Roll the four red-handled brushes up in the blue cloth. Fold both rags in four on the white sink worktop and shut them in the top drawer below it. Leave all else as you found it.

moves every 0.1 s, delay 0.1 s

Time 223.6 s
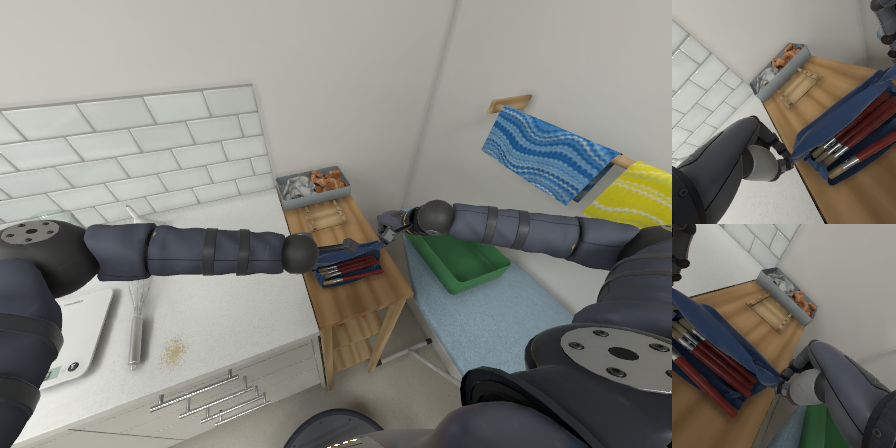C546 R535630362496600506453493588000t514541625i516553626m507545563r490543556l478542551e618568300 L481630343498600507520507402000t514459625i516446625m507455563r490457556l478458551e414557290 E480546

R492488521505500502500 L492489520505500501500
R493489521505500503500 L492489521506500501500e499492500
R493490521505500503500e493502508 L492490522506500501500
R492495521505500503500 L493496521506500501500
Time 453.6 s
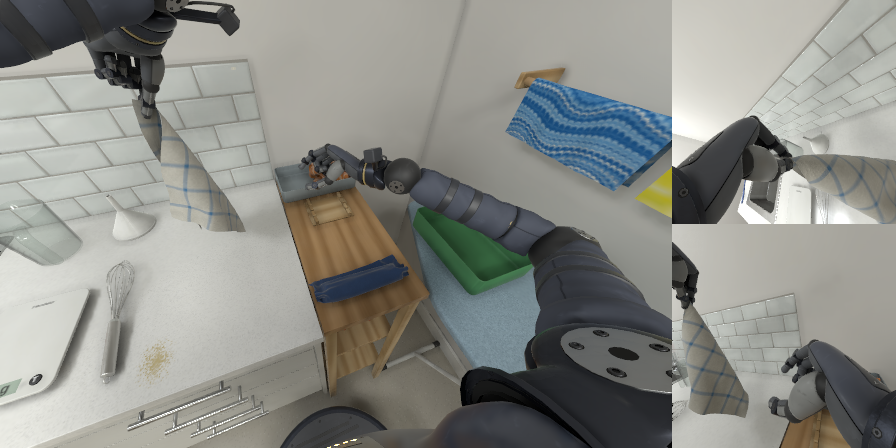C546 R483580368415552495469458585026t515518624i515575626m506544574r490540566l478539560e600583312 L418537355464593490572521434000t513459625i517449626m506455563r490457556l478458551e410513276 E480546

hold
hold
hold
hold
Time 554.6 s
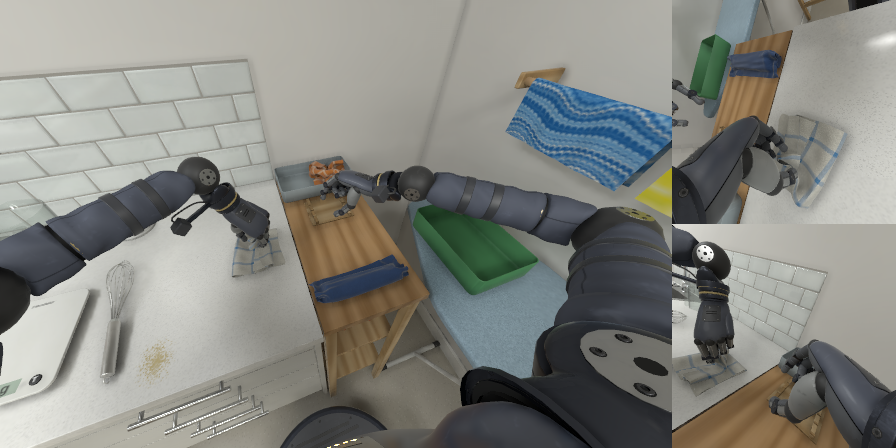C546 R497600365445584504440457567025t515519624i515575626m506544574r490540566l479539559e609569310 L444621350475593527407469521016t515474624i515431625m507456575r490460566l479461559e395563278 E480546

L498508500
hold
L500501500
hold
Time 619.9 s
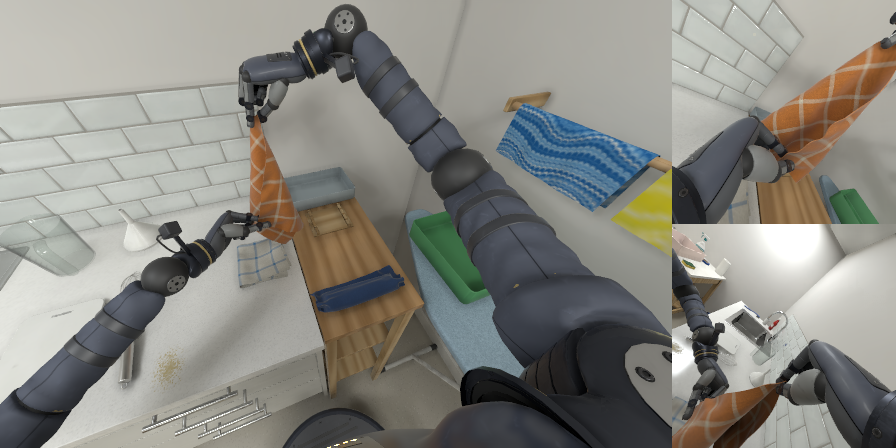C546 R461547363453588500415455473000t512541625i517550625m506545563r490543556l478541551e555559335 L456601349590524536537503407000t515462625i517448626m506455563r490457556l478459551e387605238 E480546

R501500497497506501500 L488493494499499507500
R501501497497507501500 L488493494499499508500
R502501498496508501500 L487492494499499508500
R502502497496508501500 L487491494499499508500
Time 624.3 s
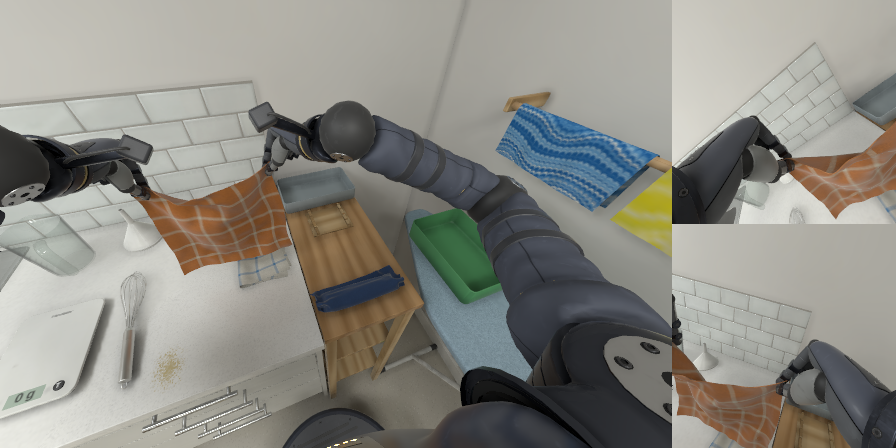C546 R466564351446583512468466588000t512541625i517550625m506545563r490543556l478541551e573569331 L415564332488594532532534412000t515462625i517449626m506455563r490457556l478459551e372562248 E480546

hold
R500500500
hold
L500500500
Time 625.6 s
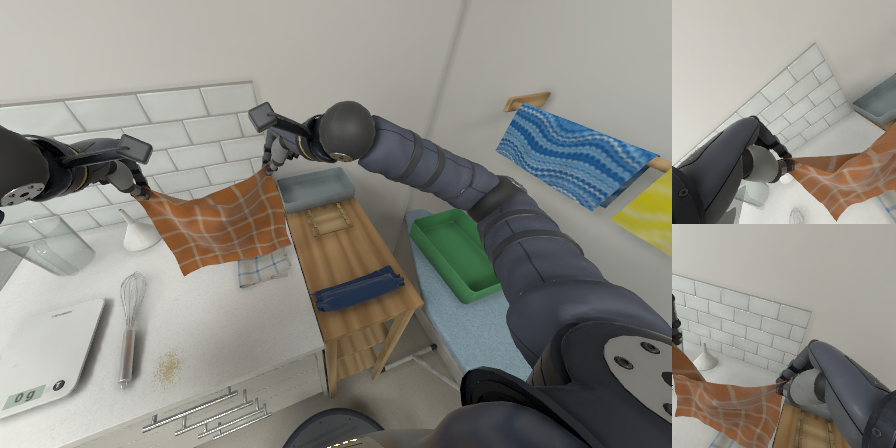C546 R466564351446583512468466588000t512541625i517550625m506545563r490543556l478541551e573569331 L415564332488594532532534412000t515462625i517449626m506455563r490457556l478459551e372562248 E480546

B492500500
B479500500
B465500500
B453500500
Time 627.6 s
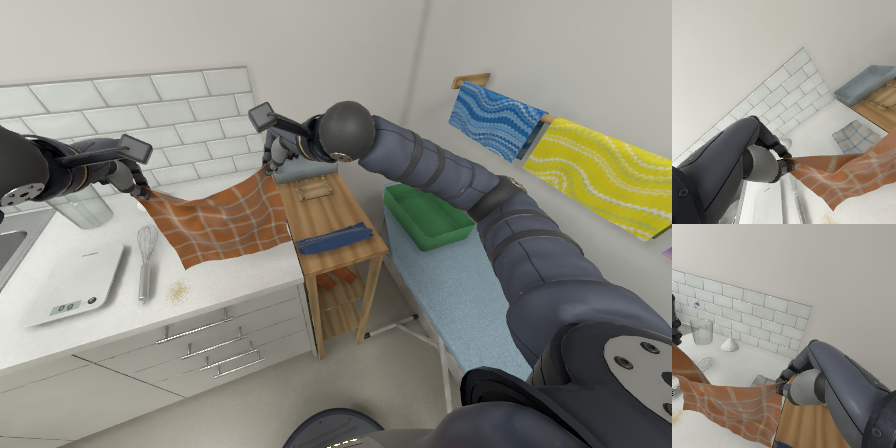C546 R466564351446583512468466588000t512541625i517550625m506545563r490543556l478541551e573569331 L415564332488594532532534412000t515462625i517449626m506455563r490457556l478459551e371562248 E480546

hold
hold
hold
hold
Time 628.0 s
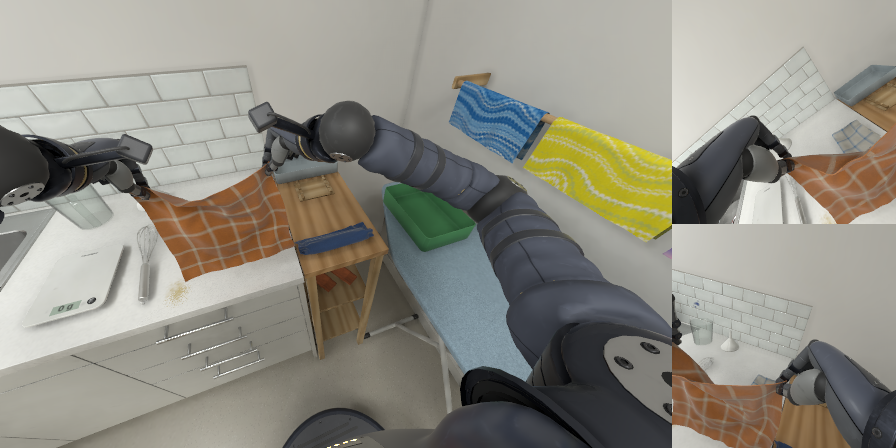C546 R466564351446583512468466588000t512541625i517550625m506545563r490543556l478541551e573569331 L415564332488594532532534412000t515462625i517449626m506455563r490457556l478459551e372562248 E480546

hold
hold
hold
hold
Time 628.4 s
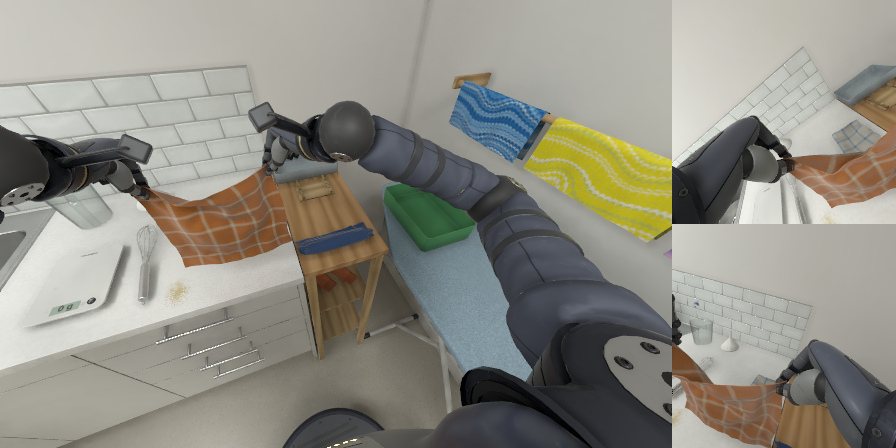C546 R466564351446583512468466588000t512541625i517550625m506545563r490543556l478541551e573569331 L415564332488594532532534412000t515462625i517449626m506455563r490457556l478459551e372562248 E480546

hold
hold
hold
hold
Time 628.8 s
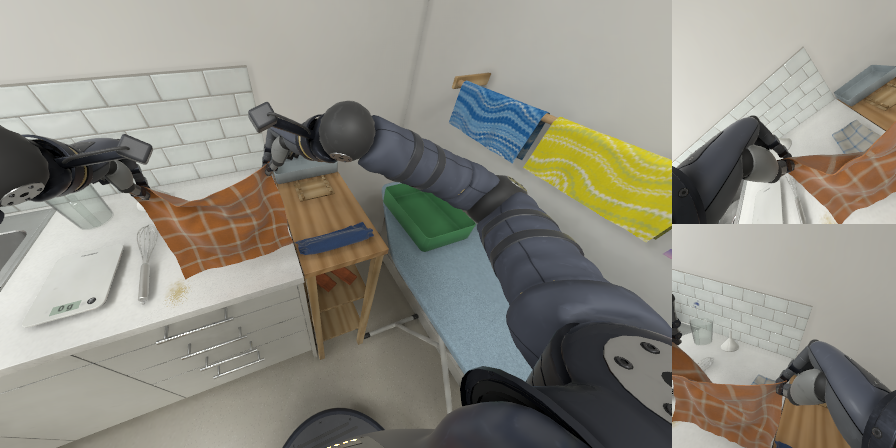C546 R466564351446583512468466588000t512541625i517550625m506545563r490543556l478541551e573569331 L415564332488594532532534412000t515462625i517449626m506455563r490457556l478459551e372562248 E480546

hold
hold
hold
hold
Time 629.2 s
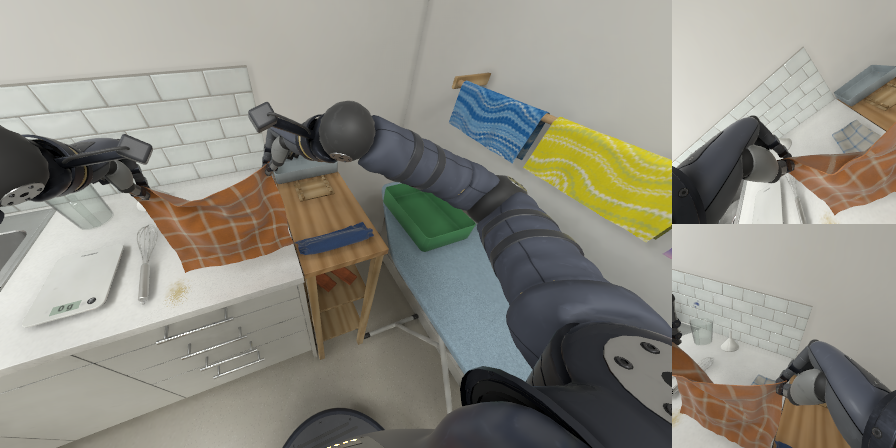C546 R466564351446583512468466588000t512541625i517550625m506545563r490543556l478541551e573569331 L415564332488594532532534412000t515462625i517449626m506455563r490457556l478459551e372562248 E480546

hold
hold
hold
hold
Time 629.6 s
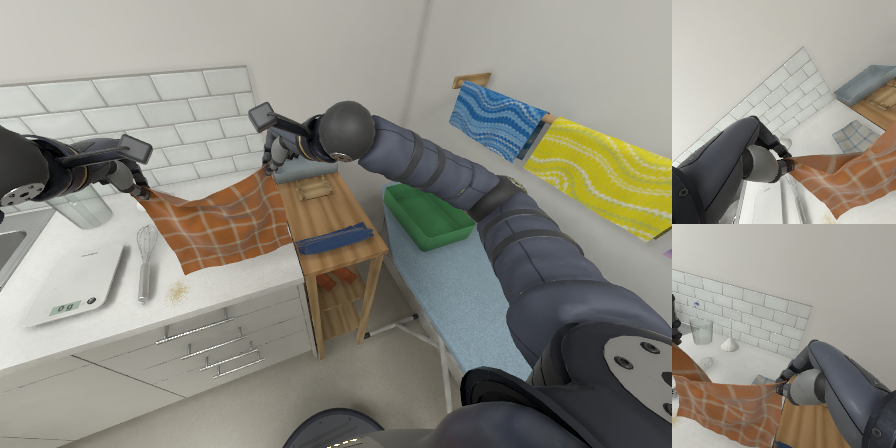C546 R466564351446583512468466588000t512541625i517550625m506545563r490543556l478541551e573569331 L415564332488594532532534412000t515462625i517449626m506455563r490457556l478459551e372562248 E480546

hold
hold
hold
hold
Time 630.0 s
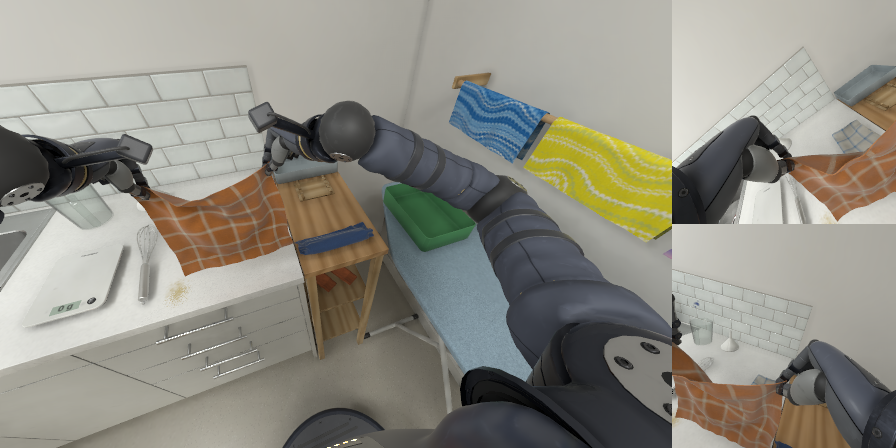C546 R466564351446583512468466588000t512541625i517550625m506545563r490543556l478541551e573569331 L415564332488594532532534412000t515462625i517449626m506455563r490457556l478459551e372562248 E480546

hold
hold
hold
hold
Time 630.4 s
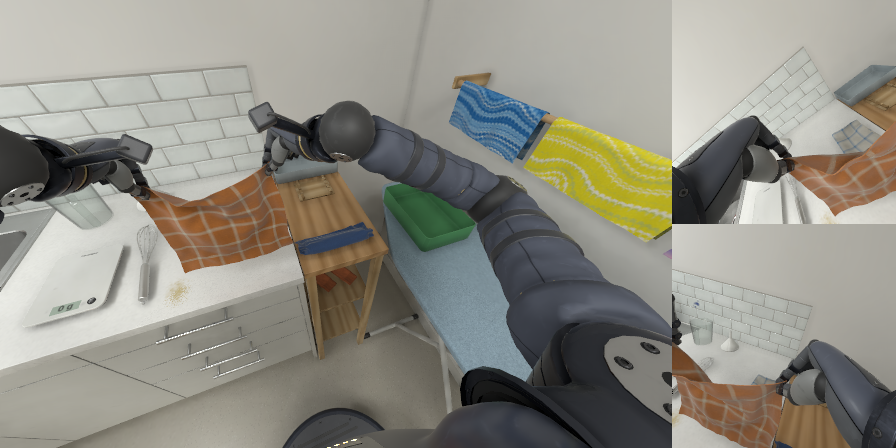C546 R466564351446583512468466588000t512541625i517550625m506545563r490543556l478541551e573569331 L415564332488594532532534412000t515462625i517449626m506455563r490457556l478459551e372562248 E480546

R502502496499500500500 L501502496499500499500
R504504492498500499500 L502504491498500498500
R505505490497500499500 L503505488498501497500
R505505489497500499500 L503504488498501497500
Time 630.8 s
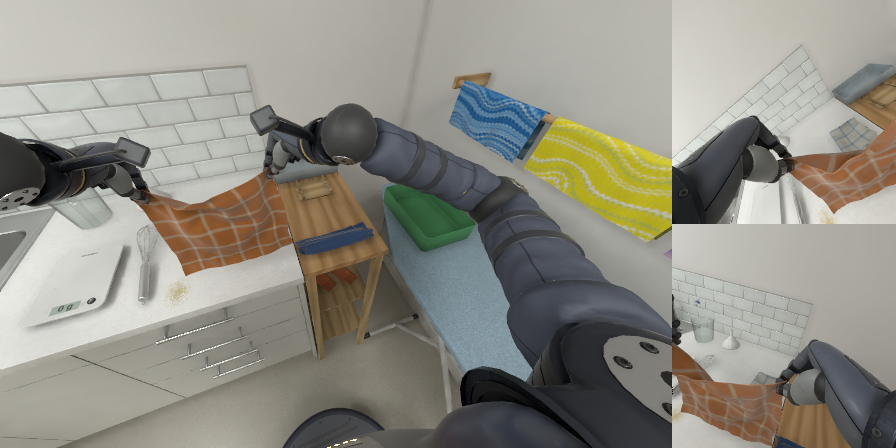C546 R467565348446584510467469589000t512541625i517550625m506545563r490543556l478541551e574570331 L415565329491595530532531411000t515462625i517449626m506455563r490457556l478459551e371562246 E480546

R505505487497500499500 L503505487497501496500
R506505487496500498500 L503506487497500496500
R507506487496500498500 L503507486497500496500
R507507486496500498500 L504507484497501496500
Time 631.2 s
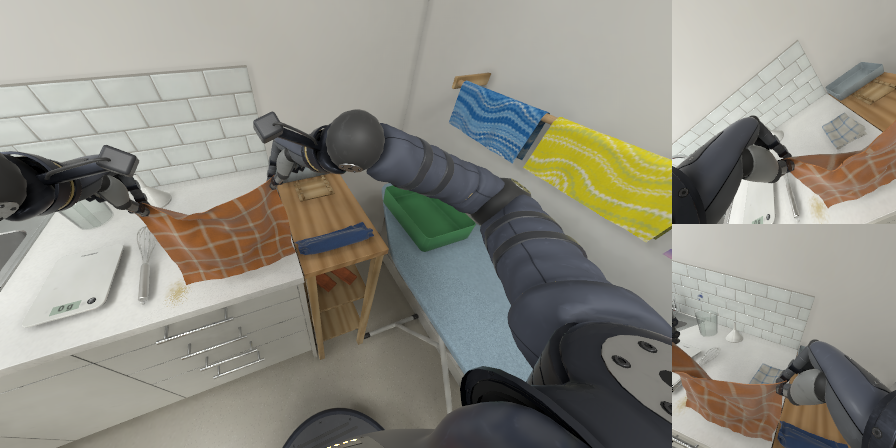C546 R470567343448585506467473590000t512541625i517550625m506545563r490543556l478541551e574570330 L417567324496596527533527410000t515462625i517449626m506455563r490457556l478459551e370563244 E480546

R507508484495501498500 L504507483496501495500
R507508483495501498500 L504507482496501495500
R508508483495500498500 L504508482496501495500
R508508484495500498500 L504509482496501495500
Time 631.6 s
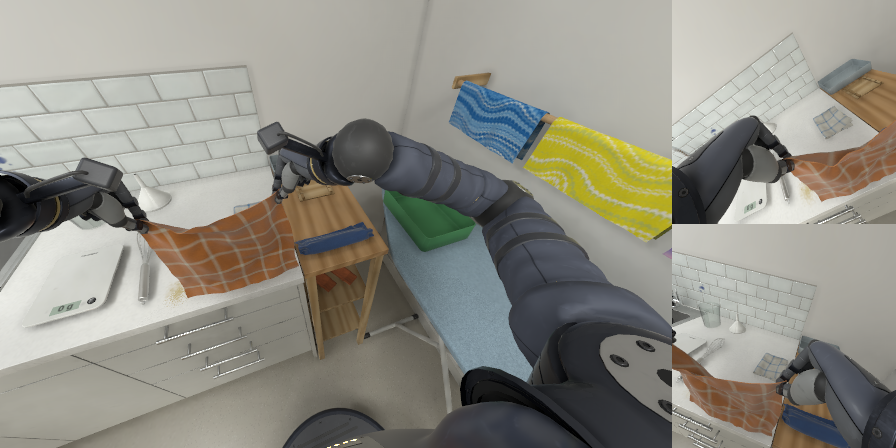C546 R473571336450587501467480592000t511541625i517550625m506545563r490543556l478541551e576571330 L419571317503597522534520408000t515462625i517449626m506455563r490457556l478459551e368564239 E480546

R506510486496500499500 L503510485497501496500
R505513489497500499500 L503513489498501497500
R503516494 L502516494
R501518498e507507496 L501517498
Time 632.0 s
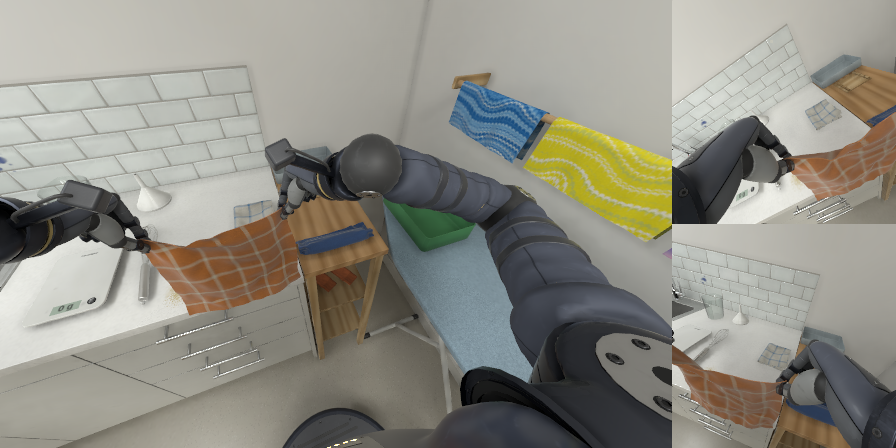C546 R475576331451587496467486593000t511541625i517550625m506545563r490543556l478541551e577573329 L420576311508598518533515407000t515462625i517449626m506455563r490457556l478459551e367565233 E480546

R500518499 L500518499
R500516499 L500517499
R500514499 L500514499
R501513499 L501513499
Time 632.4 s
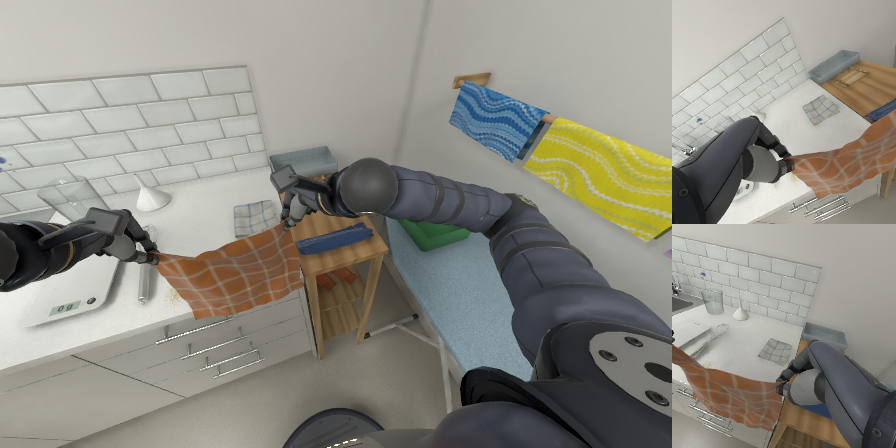C546 R476583330452587496467486593000t511541625i517550625m506545563r490543556l478541551e580576327 L420583310508598518533514407000t515462625i517449626m506455563r490457556l478459551e367568229 E480546

R501513499 L501513499
R501512499 L500512499
R500506500 L500507499
hold
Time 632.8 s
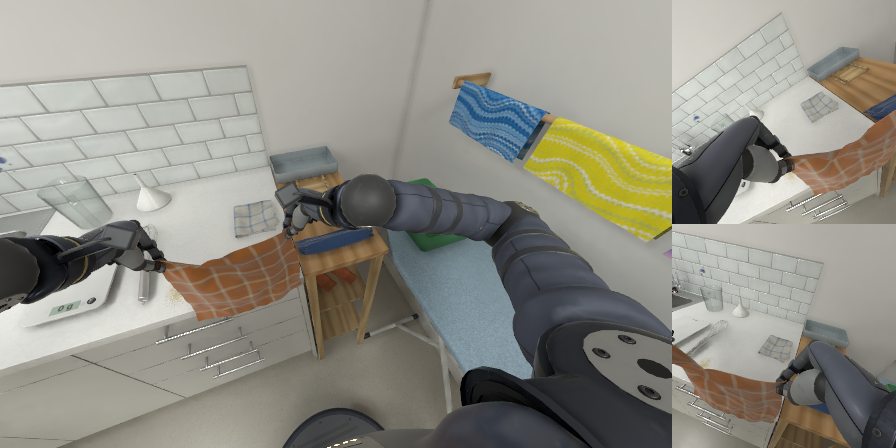C546 R476588330452587496467486593000t511541625i517550625m506545563r490543556l478541551e581580325 L421588310509598518533514407000t515462625i517449626m506455563r490457556l478459551e367571227 E480546

hold
R500500500
hold
hold
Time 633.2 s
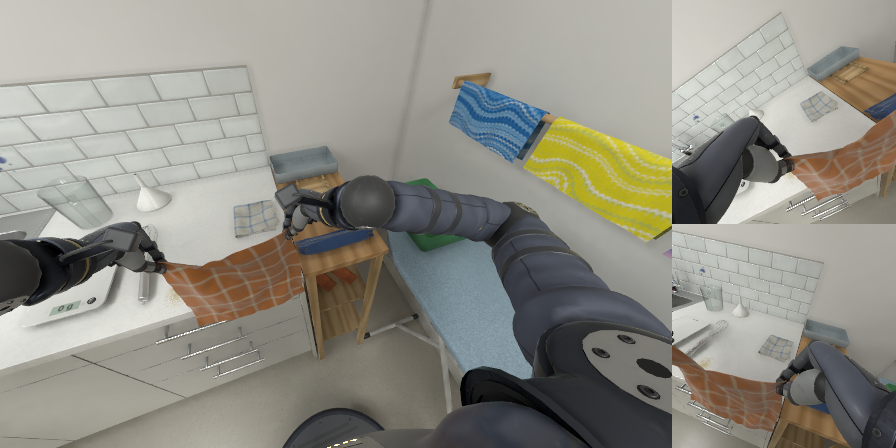C546 R476588330452587496467486593000t511541625i517550625m506545563r490543556l478541551e581580325 L421588310508598518533514407000t515462625i517449626m506455563r490457556l478459551e367571227 E480546

hold
hold
hold
hold
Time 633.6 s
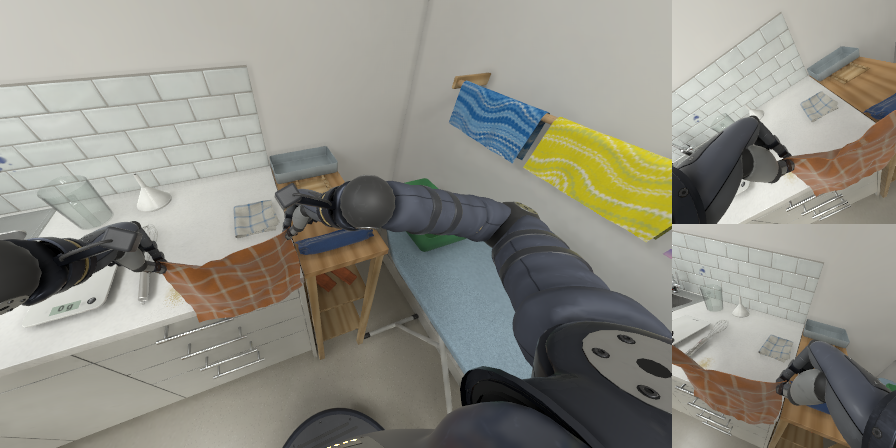C546 R476588330452587496467486593000t511541625i517550625m506545563r490543556l478541551e581580325 L421588310508598518533514407000t515462625i517449626m506455563r490457556l478459551e367571227 E480546

hold
hold
hold
hold
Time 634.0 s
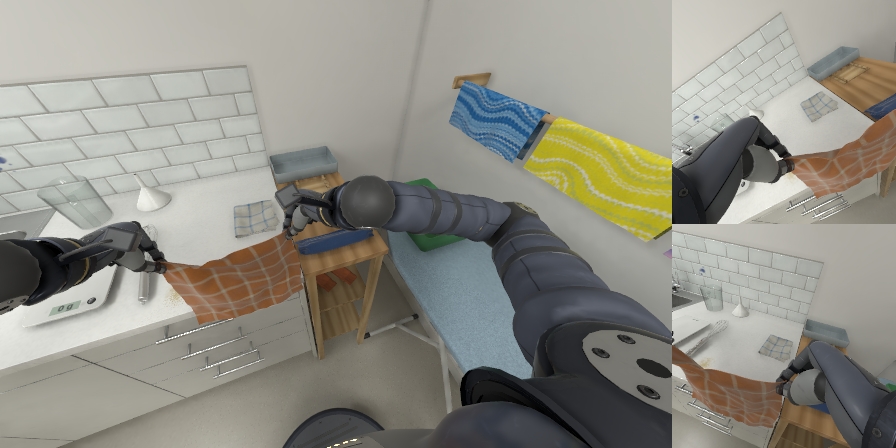C546 R476588330452587496467486593000t511541625i517550625m506545563r490543556l478541551e581580325 L421588310508598518533514407000t515462625i517449626m506455563r490457556l478459551e367571227 E480546

hold
hold
R499500504 L498500504e500497501
R497500508501500500500 L496500509
R496501511 L495500511501500501500
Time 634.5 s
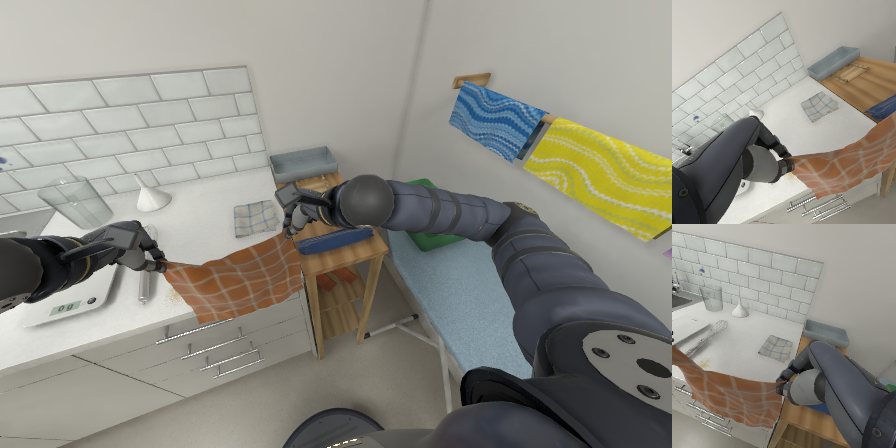C546 R475589331452587496467486593000t511541625i517550625m506545563r490543556l478541551e581580325 L420589311508598518533514407000t515462625i517449626m506455563r490457556l478459551e367570227 E480546

R496501512501500501500 L495501511
R496501512501500501500 L495501511501500500500
R497500512 L496501511501500500500
R496500512502500500500 L496501512502500500500
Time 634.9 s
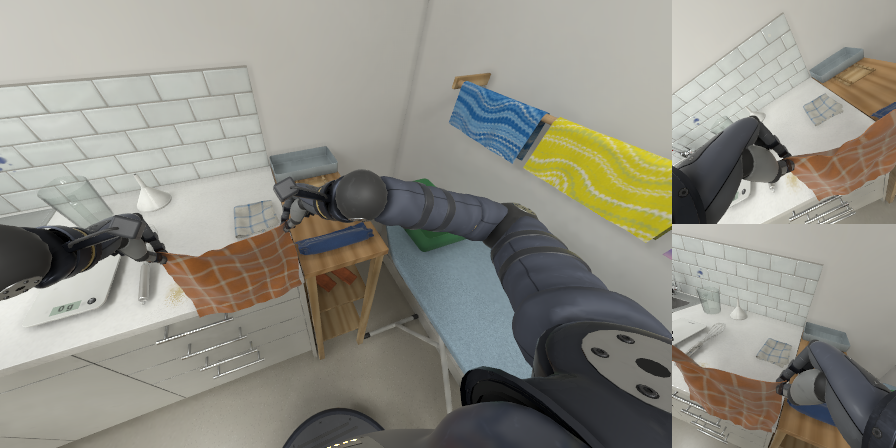C546 R473589337451587497467484593000t511541625i517550625m506545563r490543556l478541551e581580325 L418589317508598519533516407000t515462625i517449626m506455563r490457556l478459551e367571229 E480546

R495500513 L494500513
R495501514501500501500 L493500513501499501500
R495501515501500501500 L493500514502499501500
R495501515502500501500 L494501515
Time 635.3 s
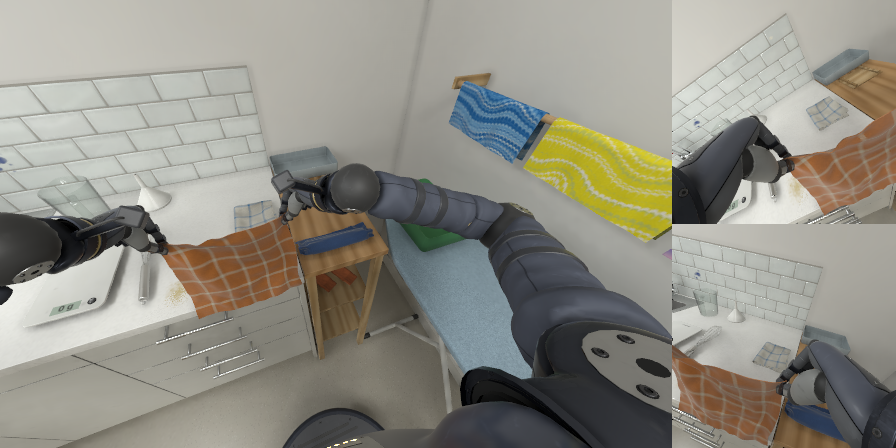C546 R472589342450587499467482593000t511541625i517550625m506545563r490543556l478541551e580581325 L415589322507597521534518408000t515462625i517449626m506455563r490457556l478459551e368572231 E480546

R494500516 L494501516
R494502517502500500500e497496503 L493501517502500501500
R494503517502500501500e497498502 L493503517
R495507516 L493507515502500501500
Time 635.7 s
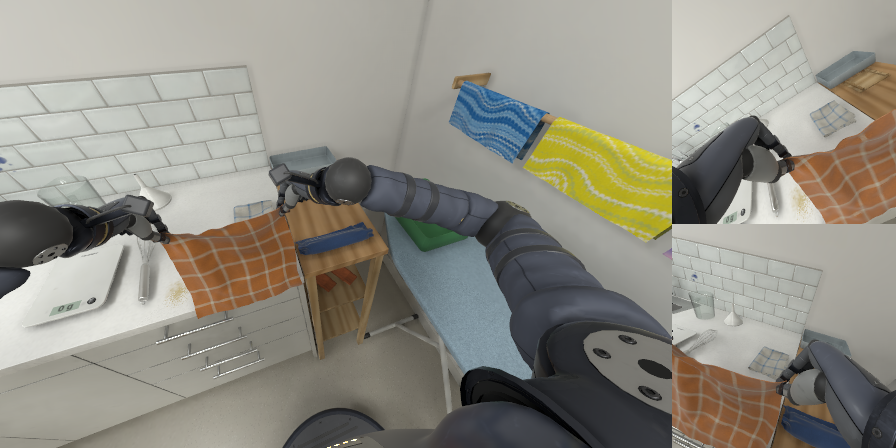C546 R469590350450586501466479592000t511541625i517550625m506545563r490543556l478541551e578580326 L412590330506597524533520408000t515462625i517449626m506455563r490457556l478459551e369573235 E480546

R495509515501501501500 L494510515
R495512515502500501500 L495512514502500500500
R495513514502500501500 L495512515502500501500e502502504
R495513514502500500500 L495513514502500501500e502503503
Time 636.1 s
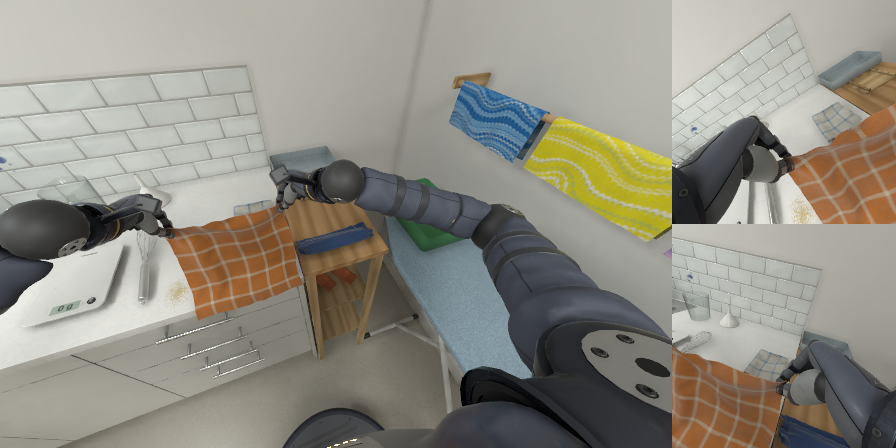C546 R466594356449586503467477591000t511541625i517550625m506545563r490543556l478541551e577582326 L410594335506596526533522408000t515462625i517449626m506455563r490457556l478459551e370575236 E480546

R495512514502500500500 L495512514502500501500
R495512514 L495512514
R495512514502501501500 L495512514502500500500
R496512514 L495512513
